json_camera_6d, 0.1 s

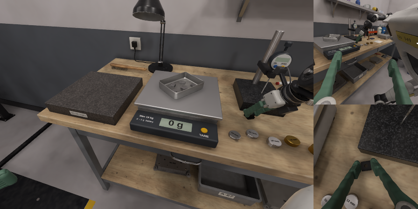R 387 31 568, -8 36 93, 99 -10 12, 26. L -209 157 171, 91 -20 37, 41 61 -68, 124. Camera 407, 0 -78 -62
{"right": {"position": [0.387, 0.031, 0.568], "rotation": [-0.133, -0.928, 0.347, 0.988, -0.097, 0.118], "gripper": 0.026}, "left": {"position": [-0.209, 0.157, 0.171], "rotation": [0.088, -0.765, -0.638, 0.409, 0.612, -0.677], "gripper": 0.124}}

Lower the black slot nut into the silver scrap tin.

{"right": {"position": [0.387, 0.027, 0.565], "rotation": [-0.133, -0.929, 0.347, 0.988, -0.098, 0.118], "gripper": 0.000}, "left": {"position": [-0.209, 0.157, 0.171], "rotation": [0.088, -0.765, -0.638, 0.409, 0.612, -0.677], "gripper": 0.124}}
